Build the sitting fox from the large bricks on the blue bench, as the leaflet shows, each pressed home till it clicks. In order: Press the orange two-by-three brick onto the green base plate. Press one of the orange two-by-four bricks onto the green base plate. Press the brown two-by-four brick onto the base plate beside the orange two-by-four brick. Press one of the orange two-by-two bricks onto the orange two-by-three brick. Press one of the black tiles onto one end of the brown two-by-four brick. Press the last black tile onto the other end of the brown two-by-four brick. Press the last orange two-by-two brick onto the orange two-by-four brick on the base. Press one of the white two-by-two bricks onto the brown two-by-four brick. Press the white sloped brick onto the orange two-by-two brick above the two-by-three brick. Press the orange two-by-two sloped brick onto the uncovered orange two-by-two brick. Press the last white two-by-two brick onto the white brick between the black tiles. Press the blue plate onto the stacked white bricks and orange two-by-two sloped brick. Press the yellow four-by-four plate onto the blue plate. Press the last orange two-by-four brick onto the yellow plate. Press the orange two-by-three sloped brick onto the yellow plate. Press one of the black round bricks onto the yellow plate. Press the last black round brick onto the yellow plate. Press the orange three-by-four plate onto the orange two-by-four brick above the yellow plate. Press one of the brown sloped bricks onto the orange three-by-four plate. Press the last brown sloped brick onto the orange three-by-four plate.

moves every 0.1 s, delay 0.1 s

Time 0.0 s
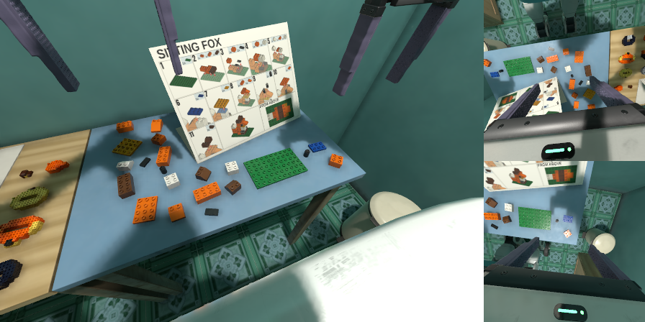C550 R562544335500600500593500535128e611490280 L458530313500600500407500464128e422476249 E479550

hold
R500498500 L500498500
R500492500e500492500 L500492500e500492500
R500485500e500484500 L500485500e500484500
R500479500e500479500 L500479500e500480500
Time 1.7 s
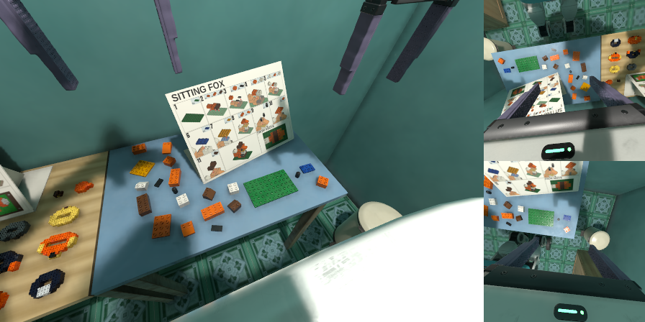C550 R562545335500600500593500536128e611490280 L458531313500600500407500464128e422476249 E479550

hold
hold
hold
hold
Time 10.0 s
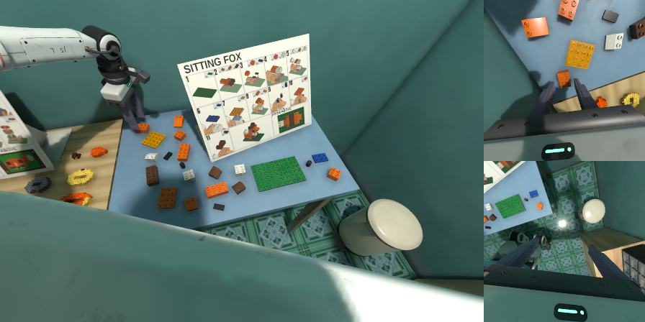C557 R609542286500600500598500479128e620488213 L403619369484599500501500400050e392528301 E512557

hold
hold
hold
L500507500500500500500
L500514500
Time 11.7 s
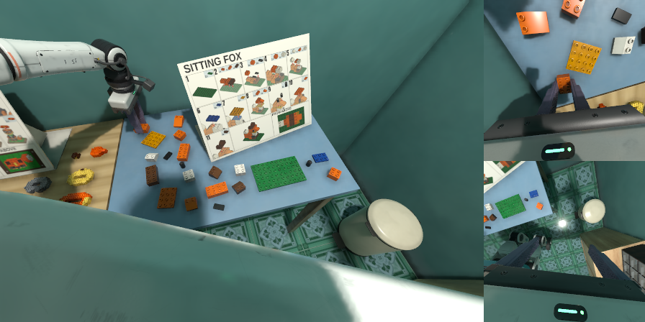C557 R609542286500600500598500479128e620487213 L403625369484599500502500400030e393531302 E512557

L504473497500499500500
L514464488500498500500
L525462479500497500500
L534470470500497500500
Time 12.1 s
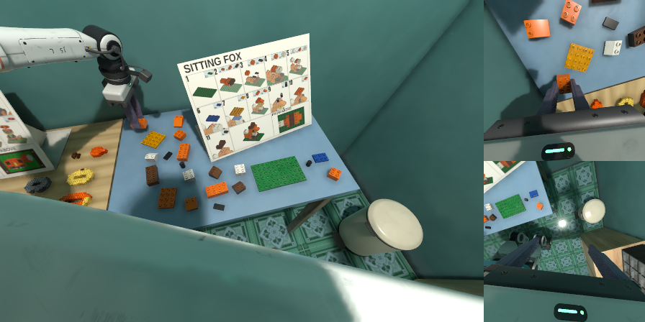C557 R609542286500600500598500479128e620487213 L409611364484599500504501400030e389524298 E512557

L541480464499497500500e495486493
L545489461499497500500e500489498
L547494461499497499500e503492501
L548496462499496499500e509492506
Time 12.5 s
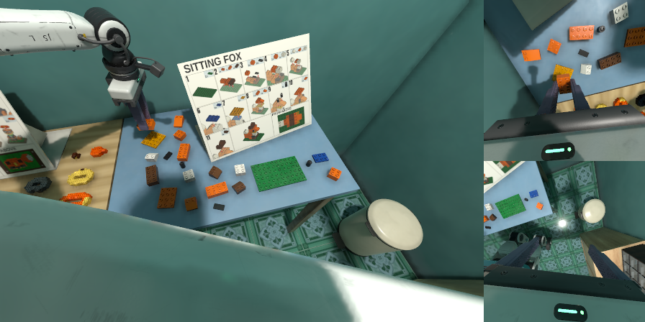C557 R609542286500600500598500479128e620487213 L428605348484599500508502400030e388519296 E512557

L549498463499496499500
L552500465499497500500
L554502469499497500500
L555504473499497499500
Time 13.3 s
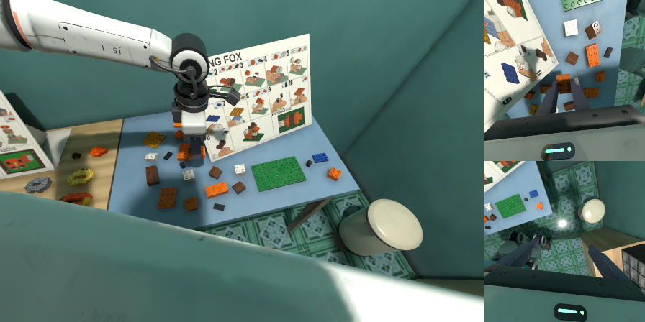C557 R609542286500600500598500479128e620487213 L472608324484599497518500402030e417516312 E512557

L559513490500497499500
L558514491500497499500
L556514492500497499500
L550514493501497499500
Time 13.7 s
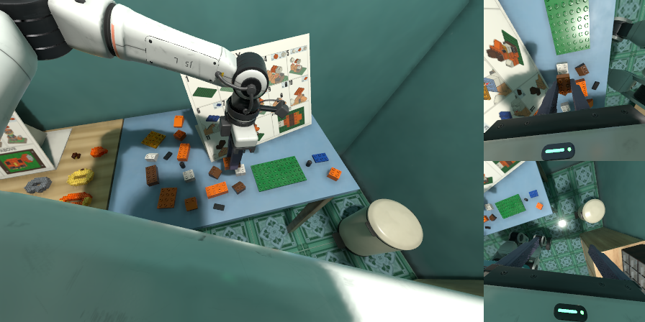C557 R609542286500600500598500479128e620487213 L501614319484599496523500403030e441522316 E512557

L542513494501498499500e539511498
L529513496e528509497
L518512498e518506497
L508507500e507505499
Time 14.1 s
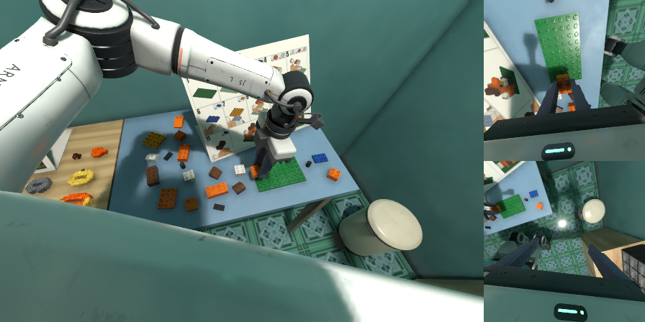C557 R609542286500600500598500479128e620488213 L514619317484599496525500403030e455527315 E512557

Le501501500
L500500500
hold
L500500500
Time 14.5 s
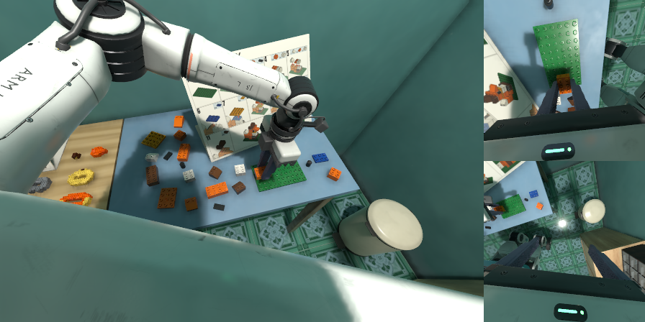C557 R609542286500600500598500479128e620488213 L516620317485599496525500403030e456527315 E512557

L500503500500499500500
L500506500
L500507500
L500507500
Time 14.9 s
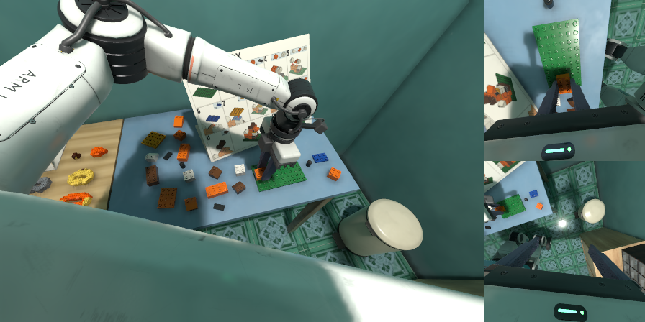C557 R609542286500600500598500479128e620488213 L516622317485599496526500403030e456528315 E512557

L500507500
L500509500
L500512500
L499515500
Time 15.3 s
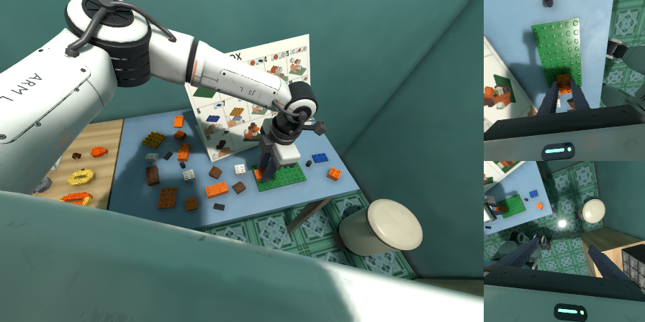C557 R609542286500600500598500479128e620488213 L516624317484599496526500403030e457530315 E512557

hold
hold
hold
L499506500
L499501500500500500510
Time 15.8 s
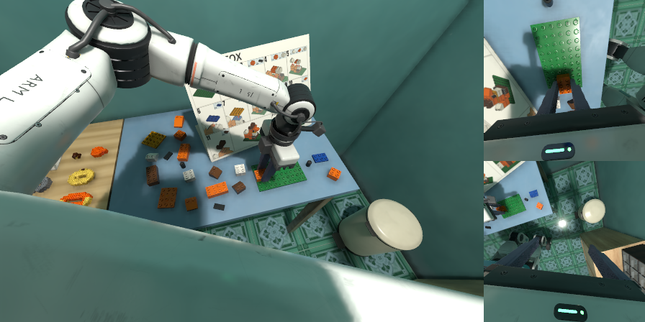C557 R609542286500600500598500479128e620488213 L516624317485599496526500403030e457529316 E512557

L499499500500500500508
L500498500
hold
hold
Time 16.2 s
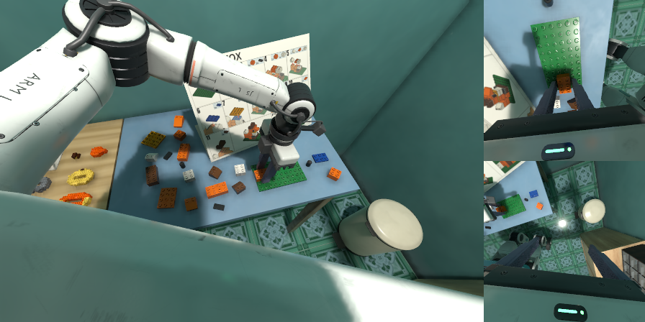C557 R609542286500600500598500479128e620488213 L516623317485599496526500403038e456529315 E512557

hold
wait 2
L498489500
L496480499500502500504
L490483497500511499500
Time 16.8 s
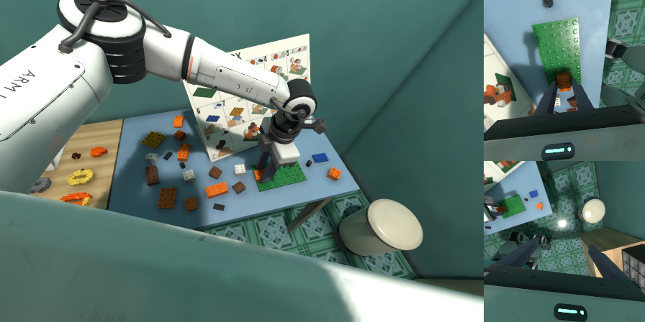C557 R609542286500600500598500479128e620488213 L515619317485599497525500403038e455526315 E512557

L483491494500521498517
L477496494500528497500
L474498492500532497528
L473499491499534497500
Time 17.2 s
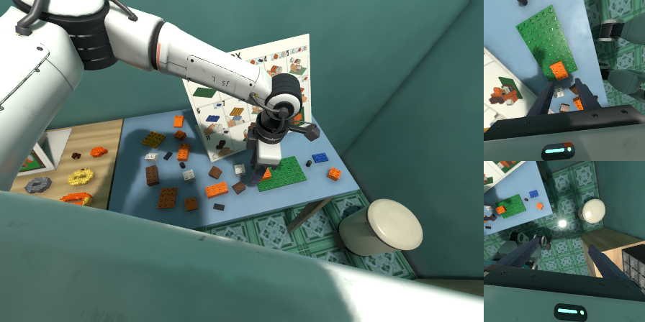C557 R609542286500600500598500479128e620488213 L504616313490599503478501402068e443523316 E512557

L473500491498534497500
L473501491498534497500e466494497
L473501490498534497500
L473501490497534498500
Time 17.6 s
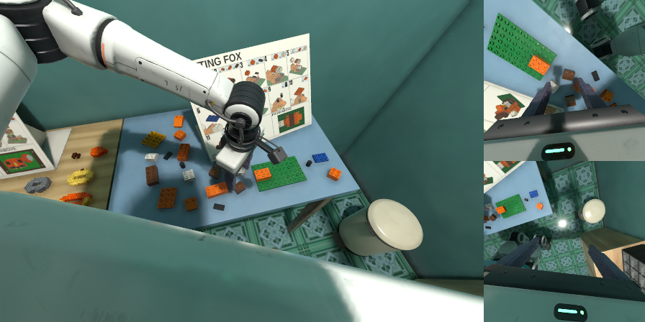C557 R609542286500600500598500479128e620487213 L494616310496600504437501422068e427520315 E512557

L473502490497533499500
L476504491497530499500
L480505492497525499500
L484506494498517500500
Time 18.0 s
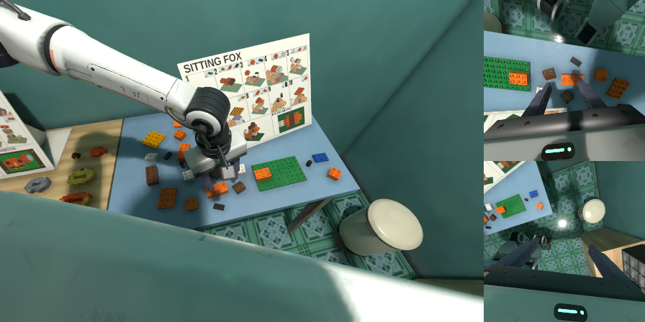C557 R609541286500600500598500479128e620487213 L483618306500600501409500458068e414522312 E512557

L489506496499511500500
L495504498
L499502499
hold
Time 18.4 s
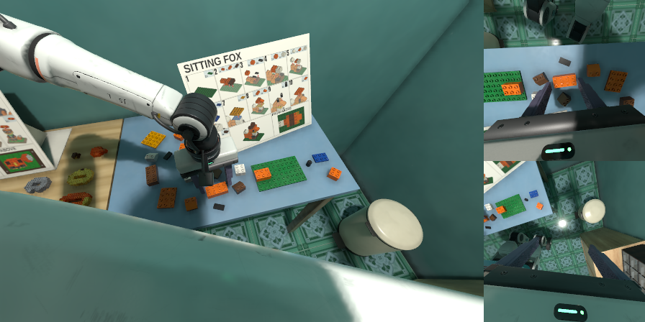C557 R609541286500600500598500479128e620487213 L480619305500600500406500467068e411523311 E512557

hold
L500506500
L500512499500501500500
L500513499
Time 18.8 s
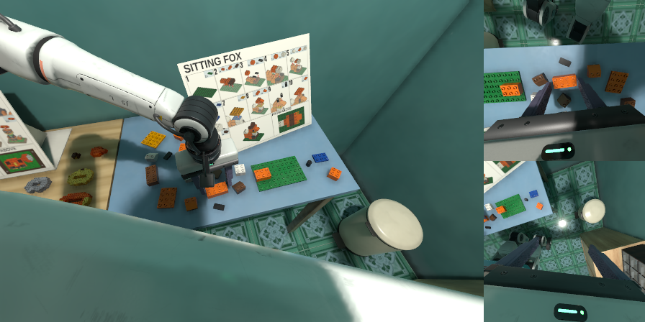C557 R609541286500600500598500479128e620487213 L480622304500600500405500467068e412524312 E512557

L499511500500500500460
L499507500500500500460
L500503501500500500460
hold
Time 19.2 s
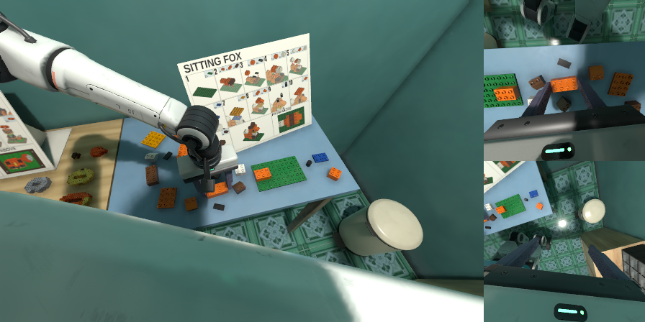C557 R609541286500600500598500479128e620487213 L480625304500600500405500468068e413526312 E512557

hold
L500499500500500500490
L500499500500500500490e501497500
L500500500500500500490e502496500
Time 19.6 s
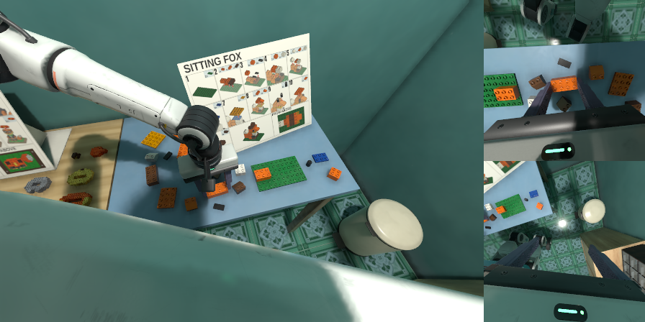C557 R609541286500600500598500479128e620487213 L480625305500600500405500468062e413526312 E512557

hold
hold
hold
L501489500
